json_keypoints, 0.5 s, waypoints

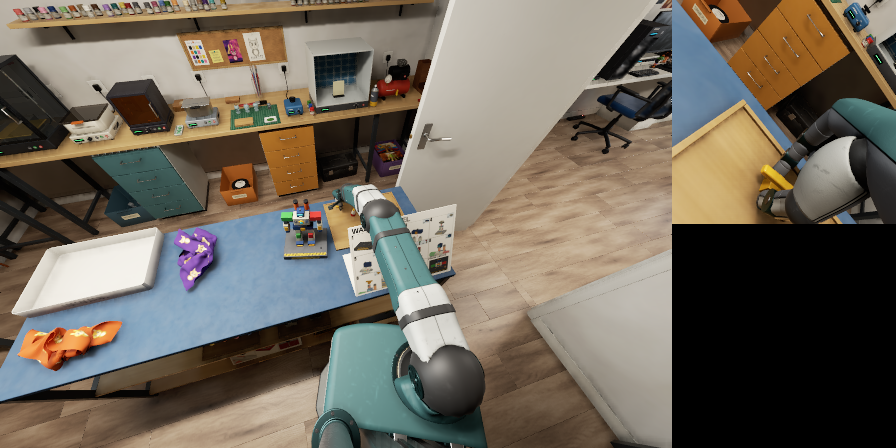R 761 261 823, 4 -10 -99, 88 47 -1, 7, tips 15 31 125, 16 62 125, 6 44 73. Base. Head 7 53. Camera 13 182 1686, 59 8 -80, 13 -99 0
{"arm": {"points": [756.0, 272.9, 942.6, 749.4, 254.4, 823.4, 773.0, 267.1, 823.2], "thumb": [15.2, 30.9, 124.5], "index": [15.5, 61.9, 125.2], "middle": [6.5, 43.5, 72.6]}, "base": [0.0, 0.0, 0.000], "head": [0.128, 0.933]}

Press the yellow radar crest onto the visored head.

{"arm": {"points": [763.4, 233.6, 939.9, 749.0, 257.1, 822.4, 773.6, 258.4, 822.3], "thumb": [15.5, 32.3, 123.6], "index": [15.7, 60.6, 124.7], "middle": [6.4, 43.3, 73.2]}, "base": [0.2, 0.0, -0.001], "head": [0.130, 0.933]}
